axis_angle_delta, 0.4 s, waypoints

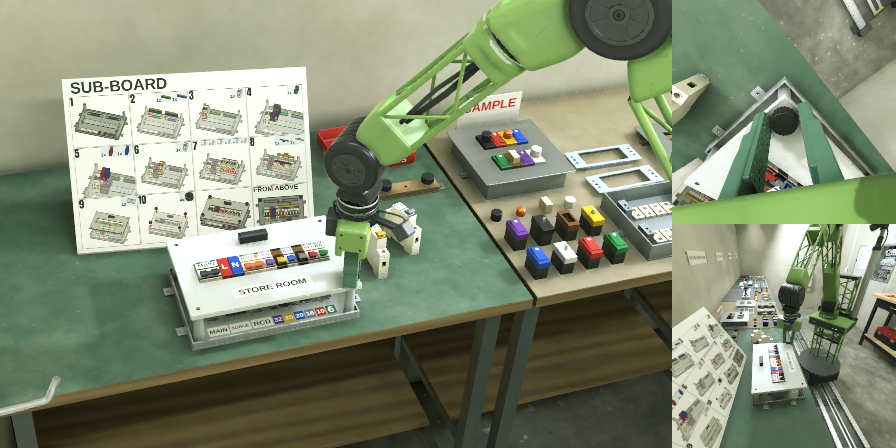R 787 107 78, 0 0 -100, -40 92 0, 29. Base. Camera 176 1213 1165, 40 -68 -61, -84 -54 5

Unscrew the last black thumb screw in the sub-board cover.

position: 0.0 0.0 0.0; rotation: 0.00 0.00 1.00 37.3; gripper: 1.0
base: 0.0 0.0 0.0
